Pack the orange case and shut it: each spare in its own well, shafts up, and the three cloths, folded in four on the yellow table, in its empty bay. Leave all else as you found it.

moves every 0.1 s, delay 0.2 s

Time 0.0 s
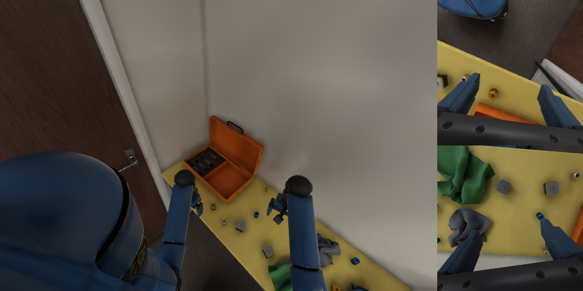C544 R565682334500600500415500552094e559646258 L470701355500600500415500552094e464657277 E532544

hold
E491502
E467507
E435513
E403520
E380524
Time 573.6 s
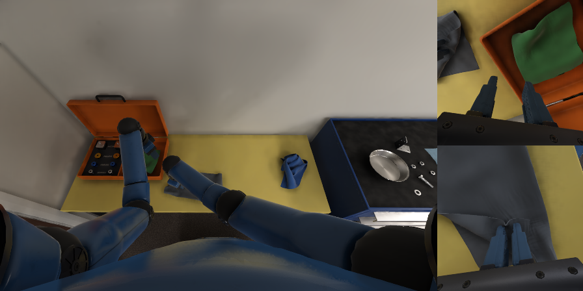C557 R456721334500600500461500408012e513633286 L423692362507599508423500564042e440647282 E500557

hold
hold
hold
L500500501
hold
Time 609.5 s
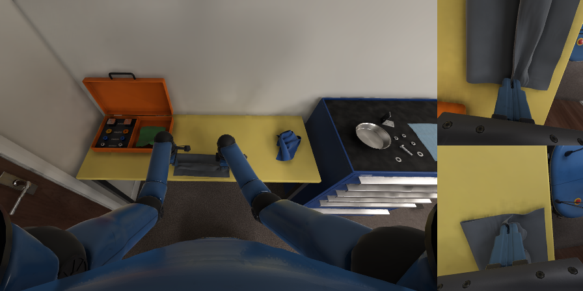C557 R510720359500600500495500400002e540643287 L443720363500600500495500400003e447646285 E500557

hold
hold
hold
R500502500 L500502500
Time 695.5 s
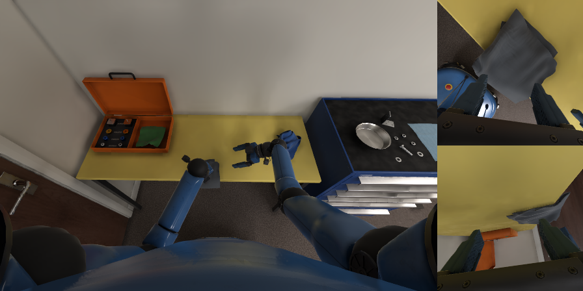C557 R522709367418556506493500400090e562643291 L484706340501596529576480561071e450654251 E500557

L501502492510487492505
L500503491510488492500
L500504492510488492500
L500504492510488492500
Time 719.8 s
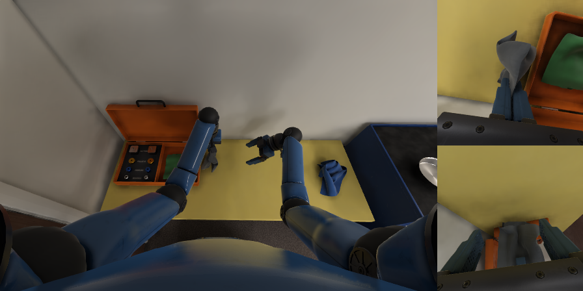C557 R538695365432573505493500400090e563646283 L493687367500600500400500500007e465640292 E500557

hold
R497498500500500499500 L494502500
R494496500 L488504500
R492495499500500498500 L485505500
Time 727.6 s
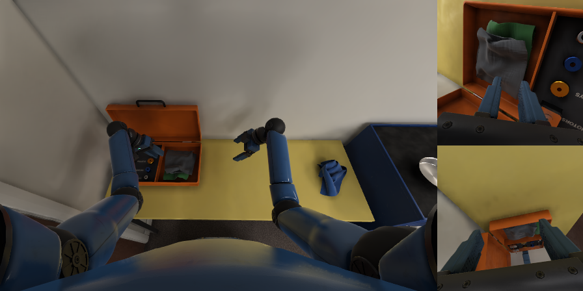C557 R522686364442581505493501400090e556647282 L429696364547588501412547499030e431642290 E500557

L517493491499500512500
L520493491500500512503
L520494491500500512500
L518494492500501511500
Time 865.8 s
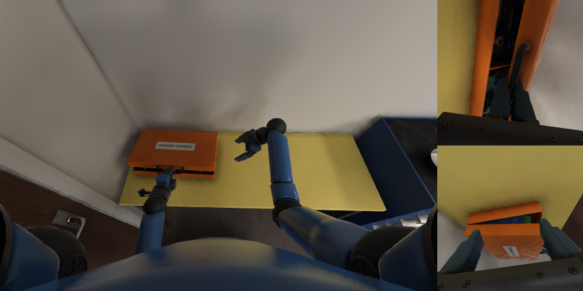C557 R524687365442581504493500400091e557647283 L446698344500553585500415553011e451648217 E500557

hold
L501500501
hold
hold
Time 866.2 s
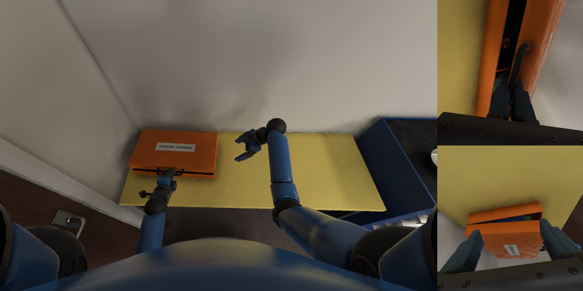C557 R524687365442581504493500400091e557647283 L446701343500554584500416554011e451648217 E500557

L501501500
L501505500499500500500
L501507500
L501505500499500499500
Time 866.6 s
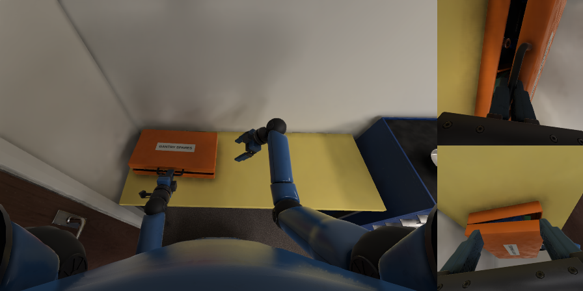C557 R524687365442581504493500400091e557647283 L446701343500554584500416554011e451648217 E500557

L501505500
L501506500
L501506499
L501506499499500499500
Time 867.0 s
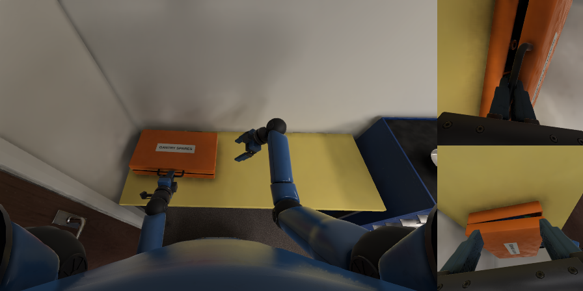C557 R524687365442581504493500400091e557647283 L446705343500556583500417556011e451648218 E500557

L501507499
L501506499
hold
hold
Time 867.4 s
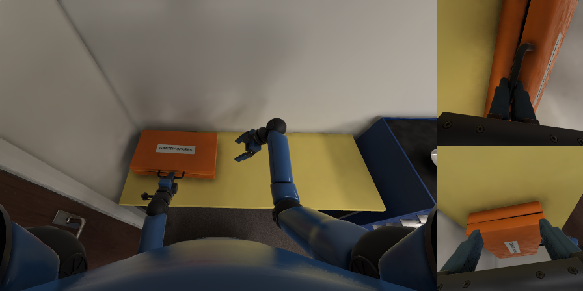C557 R524687365442581504493500400091e557647283 L446708342500556583500417556011e451649218 E500557

hold
L501500500
L501501500
L501502500
hold
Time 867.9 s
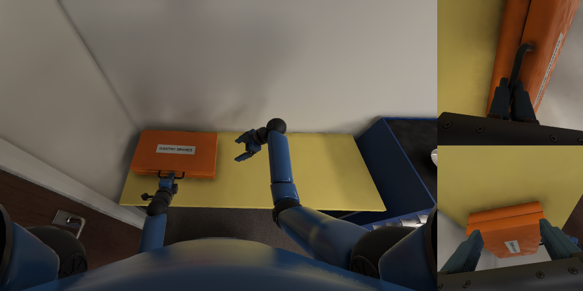C557 R524687365442581504493500400091e557647283 L446709342500556583500417556011e451649218 E500557

L501501500499500500500
hold
hold
L500501500500499500513
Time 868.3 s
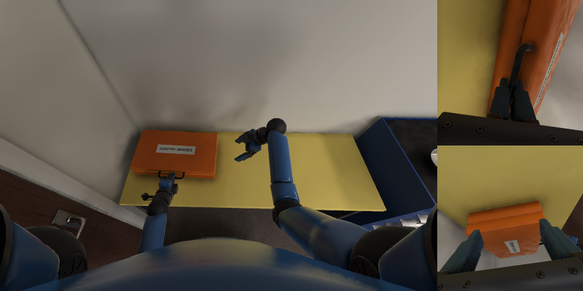C557 R524687365442581504493500400091e557647283 L446709342500557582500418557011e451649219 E500557

hold
L501501500500500499500
hold
hold
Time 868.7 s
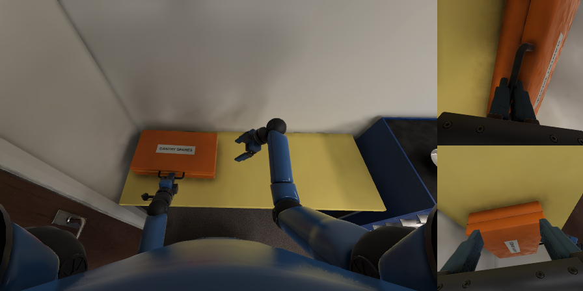C557 R524687365442581504493500400091e557647283 L445709342499556583500417556011e450649219 E500557

hold
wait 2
L499499499
L500496495
R501500500 L500493490500500500503
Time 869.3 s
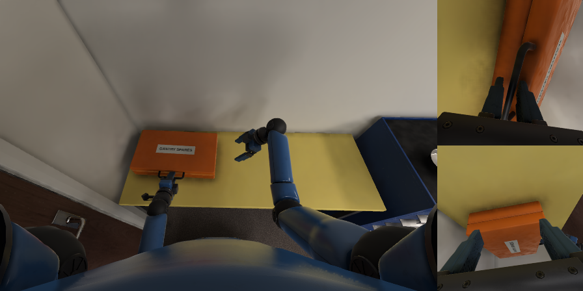C557 R524687365442581504493500400091e557647283 L446709342500556583500417556024e450649219 E500557

R506499497500501500500 L500492487
R511498494500502500500 L500491487
R514498493500503500500 L500490487
R514498493 L500489489499500500515
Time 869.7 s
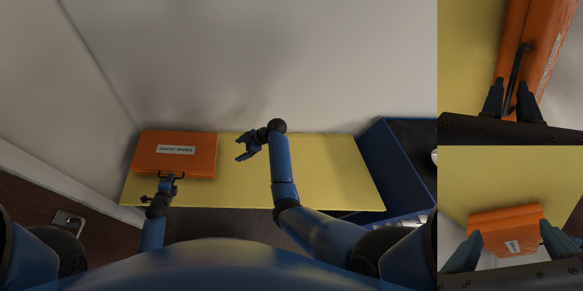C557 R525687364442581504493500400091e557647282 L446707339500556583500417556024e451647215 E500557

R514499494500502499500 L500486489497500500500
R514499494500503499500 L500482489496500500514
R515498493500503500500 L501479488494500500500
R515498493500503500500 L501477488494500500515
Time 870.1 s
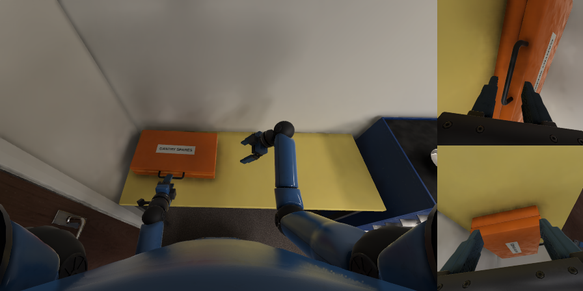C557 R531686361443582506489500401091e559648279 L445702333500558581500419558040e452645209 E500557

R514499493 L500476488494500500500
R514499493499502499500 L500476488493500500515
R514498494499503499500 L501476488493500500500
R514499494500503500500 L501477490494500500508
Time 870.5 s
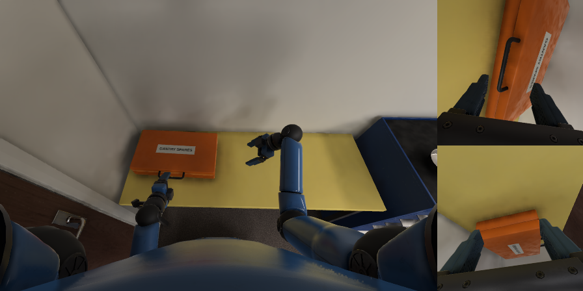C557 R538686358443582509485501401091e560650275 L446692328500565576500424565068e452643205 E500557

R515499493500503500500 L500481492495500500500
R515498493 L500487493497500500500
R513498494500502499500 L500493496498500500500
R510499495
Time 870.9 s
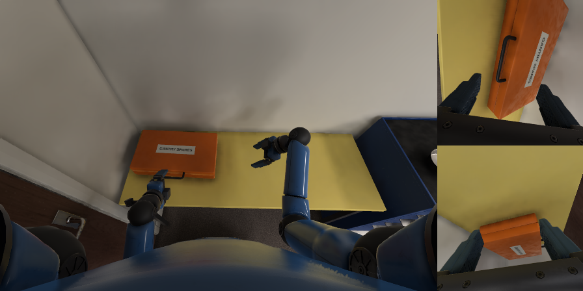C557 R544685355444582511480500402091e561650272 L446682323500572569500431572090e452642203 E500557

R506500497500501500500
hold
hold
hold
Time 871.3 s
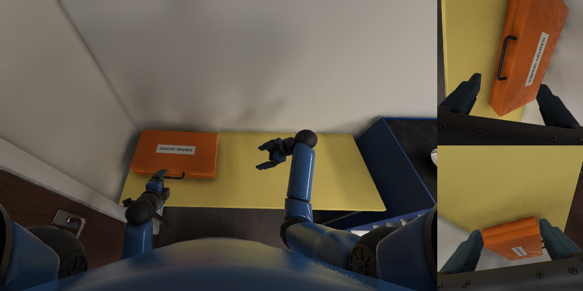C557 R549685353445582512478500402091e562651270 L446680322500574568500432574090e452642203 E500557

hold
hold
hold
hold
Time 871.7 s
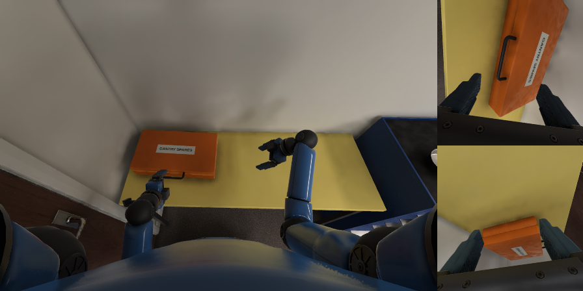C557 R549685353445582512478500402091e562651270 L446680322500573568500432573090e452642203 E500557

hold
hold
hold
hold
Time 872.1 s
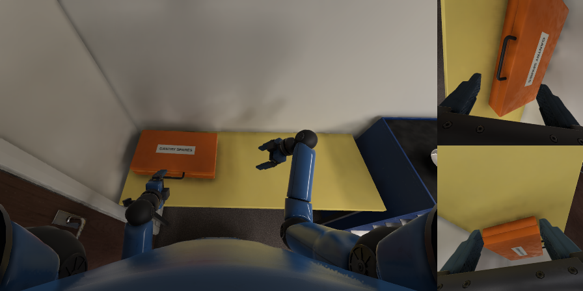C557 R549685353445582512478500402091e562651270 L446680322500573568500432573090e452642203 E500557

done
